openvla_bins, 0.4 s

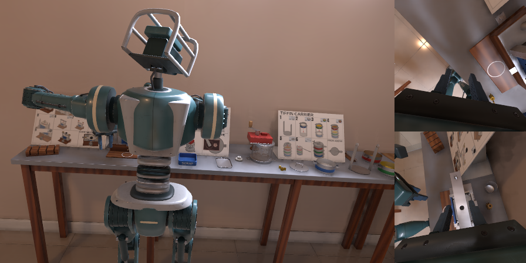R -379 -76 1524, -59 76 27, -3 -35 94, 40. L -478 77 1401, -8 93 36, 78 -16 60, 42. Base. Camera 690, 8 -93 -35

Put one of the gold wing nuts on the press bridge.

179 119 107 127 144 129 99 192 133 134 132 85 111 97 128 128 128
